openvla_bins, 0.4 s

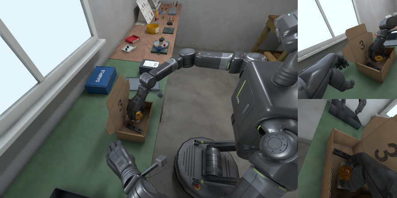R -63 98 799, -1 67 74, -65 56 -51, 49, tips 15 14 124, 21 77 125, 4 78 125, -13 71 122, -28 74 109. L -96 211 547, -8 20 98, 70 70 -8, 49, tips 15 -17 124, 21 -80 125, 4 -82 125, -13 -82 122, -27 -83 109. Base. Camera 1489, 0 -67 -74

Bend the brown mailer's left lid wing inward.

128 128 128 128 128 128 89 129 129 128 128 128 128 128 128 128 128 128 128 128 128 128 98 127 137 140 174 136 138 127 138 130 128 124 128 128 126 129 128 128 128 128 128 128 128 128 128
